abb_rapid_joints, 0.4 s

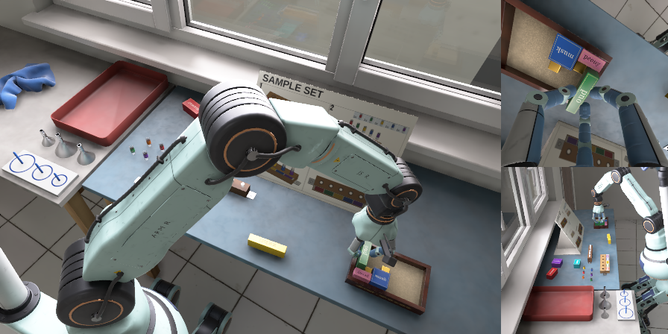R joints 50 32 91 7 49 -142, 320 -432 63, -4 -6 -100, 3 100 -6, 23, tips 0 -23 147, 14 9 146, -16 10 146. Torso joints 153. Base. Camera -130 -317 830, 57 24 -78, 41 -91 2
MoveAbsJ [50.4,31.8,90.6,6.6,49.5,-142.0], vmax, fine, tool0;
g_MoveTo 23.1;
Set_thumb [0.0,-22.6,146.7];
Set_index [14.4,9.1,146.1];
Set_middle [-16.1,10.0,145.9];
Set_torso [153.0];
Set_base [0.0,0.0,0.0];

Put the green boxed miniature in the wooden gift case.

MoveAbsJ [50.3,32.1,90.8,6.6,48.9,-142.0], vmax, fine, tool0;
g_MoveTo 19.1;
Set_thumb [0.0,-20.0,145.8];
Set_index [13.7,7.1,145.4];
Set_middle [-15.1,8.5,145.3];
